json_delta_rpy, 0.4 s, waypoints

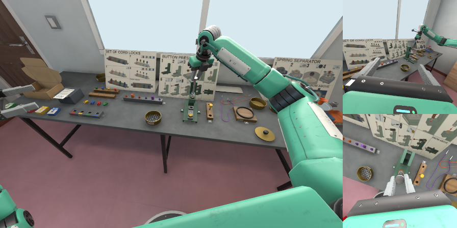R 719 -258 255, 26 5 -96, 19 -98 0, 25. L 568 394 328, 49 -87 -7, -87 -49 -7, 110. Camera 136 -15 587, 70 -13 -70, -19 -98 0

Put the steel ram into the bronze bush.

{"right": {"position": {"x": 0.1, "y": -0.5, "z": -10.0}, "grip": 0.00}, "left": {"position": {"x": 0.0, "y": -0.3, "z": 0.1}}}
